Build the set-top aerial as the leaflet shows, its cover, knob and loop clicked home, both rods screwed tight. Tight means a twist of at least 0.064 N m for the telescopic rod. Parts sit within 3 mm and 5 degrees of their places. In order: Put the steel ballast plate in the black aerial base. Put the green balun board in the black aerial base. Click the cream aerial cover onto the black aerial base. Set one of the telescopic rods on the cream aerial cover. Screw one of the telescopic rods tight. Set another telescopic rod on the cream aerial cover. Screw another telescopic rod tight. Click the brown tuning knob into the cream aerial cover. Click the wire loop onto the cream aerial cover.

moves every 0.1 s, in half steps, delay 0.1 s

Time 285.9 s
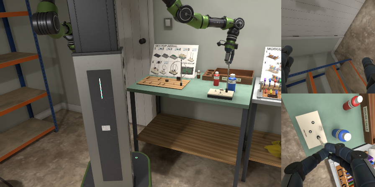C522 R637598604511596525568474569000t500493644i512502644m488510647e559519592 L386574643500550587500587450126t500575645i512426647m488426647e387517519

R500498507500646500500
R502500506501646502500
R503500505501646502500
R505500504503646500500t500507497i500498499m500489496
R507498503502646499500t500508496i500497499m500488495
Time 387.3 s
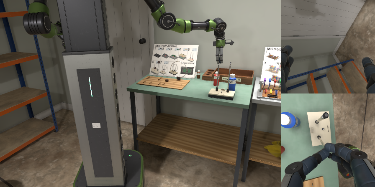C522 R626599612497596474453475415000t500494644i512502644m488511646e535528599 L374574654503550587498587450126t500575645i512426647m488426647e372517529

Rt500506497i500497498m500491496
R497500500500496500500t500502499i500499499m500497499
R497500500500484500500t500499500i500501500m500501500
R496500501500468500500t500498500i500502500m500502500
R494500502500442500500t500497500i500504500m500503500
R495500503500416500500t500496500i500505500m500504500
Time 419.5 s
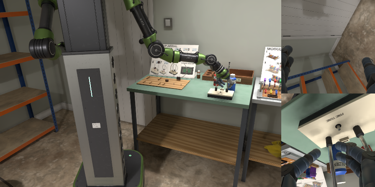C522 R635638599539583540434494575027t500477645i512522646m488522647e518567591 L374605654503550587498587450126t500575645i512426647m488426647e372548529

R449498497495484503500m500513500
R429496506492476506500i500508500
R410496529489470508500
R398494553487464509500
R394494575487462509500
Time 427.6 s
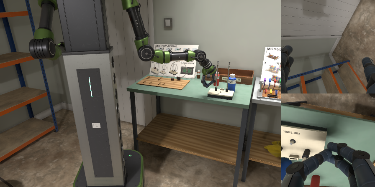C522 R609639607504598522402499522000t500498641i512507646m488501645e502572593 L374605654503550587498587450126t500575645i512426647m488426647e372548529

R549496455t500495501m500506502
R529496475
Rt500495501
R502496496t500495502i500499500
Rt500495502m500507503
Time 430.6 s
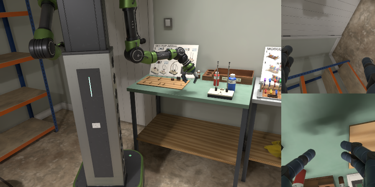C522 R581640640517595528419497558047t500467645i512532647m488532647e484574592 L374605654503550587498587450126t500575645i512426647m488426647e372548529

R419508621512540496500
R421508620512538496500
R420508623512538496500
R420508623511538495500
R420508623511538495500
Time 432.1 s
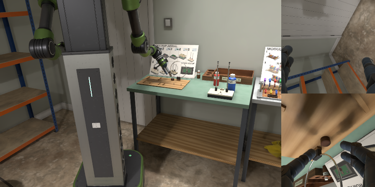C522 R550642697546586521473491596046t500468646i512531647m488531647e494568624 L374605654503550587498587450126t500575645i512426647m488426647e372548529

hold
hold
hold
R500500497
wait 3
R506506498502502499500t500504500i500496500m500496500
R510516497503504498500t500510497i500493498m500492498
R520528498502506496500t500503500i500497500m500496500
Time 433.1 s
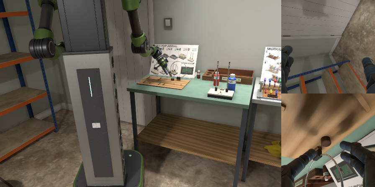C522 R551642697546586522473490596043t500470646i512529647m488530647e494568624 L374605654503550587498587450126t500575645i512426647m488426647e372548529

R524536500502508496500t500511497i500491498m500491498
R527540503t500498501i500501501m500501501
R525538507
R519534506m500504501
R513524505
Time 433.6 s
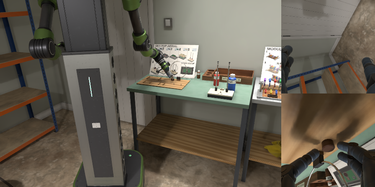C522 R556650698549585521477490597035t500474645i512526647m488526647e497565629 L374605654503550587498587450126t500575645i512426647m488426647e372548529

R508514501
Rt500499500
hold
hold
hold
Rt500504500i500495500m500494500
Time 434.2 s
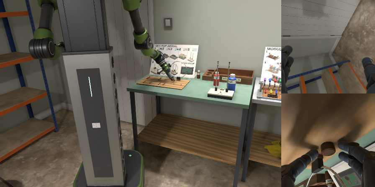C522 R558653699548585521476490597037t500473645i512527647m488527647e499563633 L374605654503550587498587450126t500575645i512426647m488426647e372548529

hold
Rt500505500
Rt500505501i500494500m500494500
Rt500504501m500494500
Rt500505500i500494500m500494500
Rt500506499i500493499m500494499
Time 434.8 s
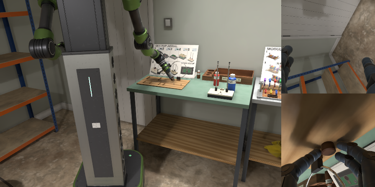C522 R558652699548585521476489597025t500479646i512524647m488519647e499563633 L374605654503550587498587450126t500575645i512426647m488426647e372548529

Rt500507499i500493499m500494499
Rt500501500i500493499m500499500
Rt500501500i500497499m500498500
Rt500505498i500495498m500496498
Rt500509497i500493498m500493498
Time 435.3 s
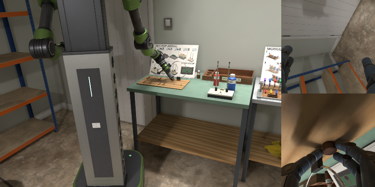C522 R558652699548585521476489597020t500482646i512522648m488516647e499563633 L374605654503550587498587450126t500575645i512426647m488426647e372548529

R497502495t500510496i500491497m500492497
R487500492
R476500490
R466500487
R461500486
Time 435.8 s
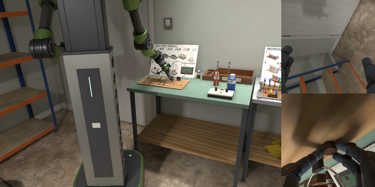C522 R556652698548585521477489597017t500484645i512522647m488515647e498564631 L374605654503550587498587450126t500575645i512426647m488426647e372548529

R455500485
R458500486
R465500488
R474500491
hold
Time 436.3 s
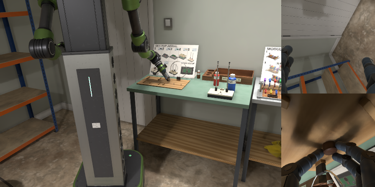C522 R548652696549585521477490597017t500484645i512522647m488514646e494567626 L374605654503550587498587450126t500575645i512426647m488426647e372548529

hold
hold
hold
Rt500506498i500493498m500496499
Rt500502500i500498500m500499500
Rt500499500i500501500m500501500
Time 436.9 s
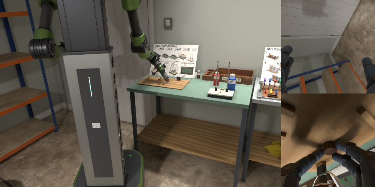C522 R546652695549585521477490597017t500484645i512522647m488514646e493567625 L374605654503550587498587450126t500575645i512426647m488426647e372548529

R499500498498498501500t500498500i500502500m500502500
R499500498496494505500t500497500i500503500m500504500
R502498499491486511500t500496499i500504499m500505500
R503496500484476519500t500490500i500510500m500514501
R505496504478468525500t500491500i500510499m500516500
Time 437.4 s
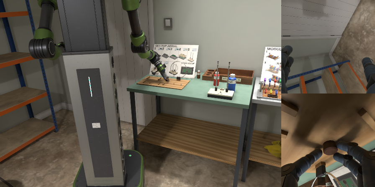C522 R546652695544587520472492596025t500480645i512526647m488518646e493567625 L374605654503550587498587450126t500575645i512426647m488426647e372548529

R506494505478464528500i500506500m500511501
R506494505476464529500i500499500m500503500
R504494502478470525500i500495500
R504494502482476520500t500499500m500498500
R503496500489484512500
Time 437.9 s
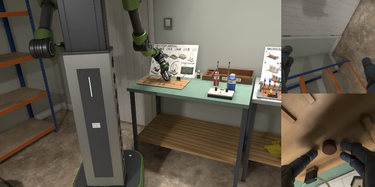C522 R547652696522597514451499587041t500472645i512530647m488529647e497565629 L374605654503550587498587450126t500575645i512426647m488426647e372548529

hold
hold
hold
hold
R496498498t500505500i500495500m500495500
R493498497
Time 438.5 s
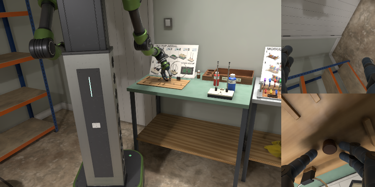C522 R547652696518598511447500585040t500471645i512528647m488528647e498564631 L374605654503550587498587450126t500575645i512426647m488426647e372548529

R490498497i500495500m500495500
R490498497t500505500i500495500m500495500
Rt500504500i500495500m500495500
Rt500504500i500495500m500495500
Rt500504500i500495500m500495500
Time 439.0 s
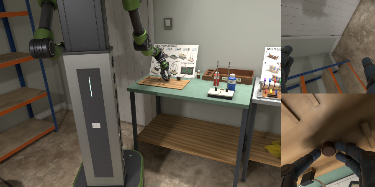C522 R546652696518598511447500585025t500478645i512521647m488520647e498565630 L374605654503550587498587450126t500575645i512426647m488426647e372548529

Rt500504500i500495500m500495500
Rt500499500i500499500m500495500
Rt500507498i500494498m500495498
Rt500522490i500483493m500484493
Rt500534480i500474487m500475487
Rt500527486i500478490m500481491
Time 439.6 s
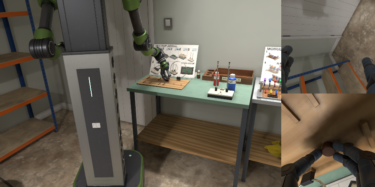C522 R546652696518598511447500585017t500482645i512517646m488515646e498565630 L374605654503550587498587450126t500575645i512426647m488426647e372548529

Rt500519491i500481492m500483492
Rt500518492i500482492m500483493
R499502498500500500500t500509497i500490496m500492497
R499500498t500495502i500502500m500504500
Rt500487503i500509501m500512501
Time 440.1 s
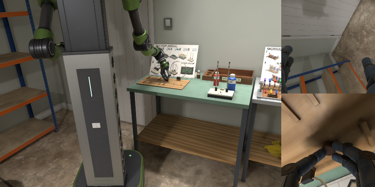C522 R546651696518598511447500585010t500487642i512516646m488513645e498565630 L374605654503550587498587450126t500575645i512426647m488426647e372548529

Rt500485503i500511501m500514502
R499504498t500485503
R499508498t500489501i500504500m500504500
R500510500t500494501
R500508500m500499500
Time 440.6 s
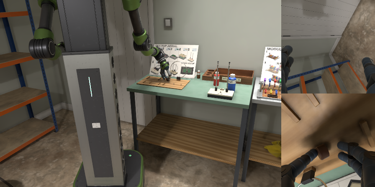C522 R546651696518598511447500585039t500470646i512526647m488526647e498565630 L374605654503550587498587450126t500575645i512426647m488426647e372548529

R500504500t500503500
Rt500505499
hold
Rt500503500
hold
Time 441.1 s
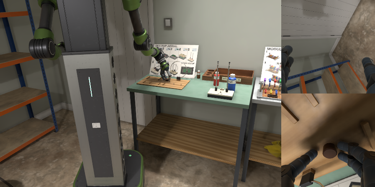C522 R546653696518598511447500585036t500472645i512526646m488525647e498564630 L374605654503550587498587450126t500575645i512426647m488426647e372548529

Ri500499500m500498500
R500498500t500505500i500495500m500495500
R500498503t500506500m500495500
Ri500495500m500495500
Rt500505500i500495500m500494500
Rt500505500i500495500m500495500
Rt500503500i500495500m500498500
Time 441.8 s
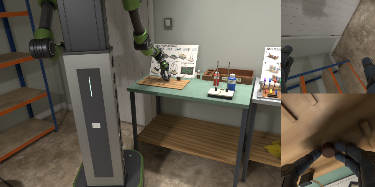C522 R546653697518598511447500585024t500479646i512520646m488519647e498564631 L374605654503550587498587450126t500575645i512426647m488426647e372548529

Rt500503499i500499500m500497499
R499500498t500518492i500487495m500485494
Rt500532482i500476489m500474488
Rt500538476i500470484m500468484
Rt500535478
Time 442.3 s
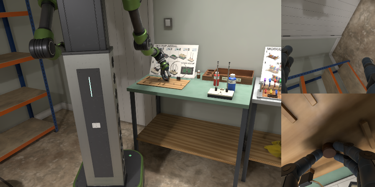C522 R546653697518598511447500585017t500483644i512518646m488517646e498564631 L374605654503550587498587450126t500575645i512426647m488426647e372548529

Rt500534479i500469484
R499494498t500533480
R499482498
R501470494t500530483i500471486m500471486
R510458483t500525488i500476489m500475489
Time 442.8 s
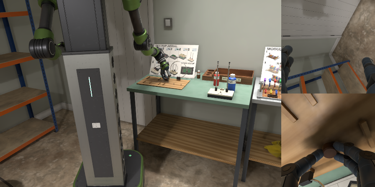C522 R546651697518598511447500585016t500484643i512518646m488517646e498564631 L374605654503550587498587450126t500575645i512426647m488426647e372548529

R521454463t500523489i500477490m500477490
R534462437
R544472417
R552482404t500526487i500476489m500475489
R557486401500498500500
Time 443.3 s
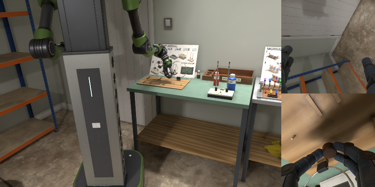C522 R552644686518598512447500585017t500483644i512518646m488517646e496569621 L374605654503550587498587450126t500575645i512426647m488426647e372548529

R560490401500496500500
R563492402499492498500
R563492402499488498500
R563492402499482498500t500527487i500474488m500474488
R563492402500478500500t500528485i500473487m500473487
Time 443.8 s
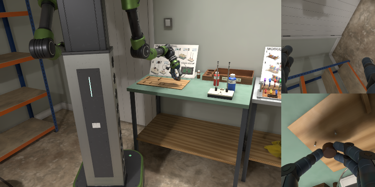C522 R564642666517598512442499582017t500484644i512518646m488517646e494572607 L374605654503550587498587450126t500575645i512426647m488426647e372548529

R564494403500474500500t500531483i500470485m500470485
R564494403500470500500t500533481i500469484m500468484
R564496403500466500500
R564496403500464500500m500469484
R564496403500464500500
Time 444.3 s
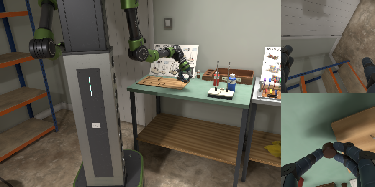C522 R578641646512598516427498568016t500484644i512517646m488517646e491574597 L374605654503550587498587450126t500575645i512426647m488426647e372548529

R565496405500464500500
R565496405500464500500
R566496407500464500500
R569496407500466500500
R570496409500468500500
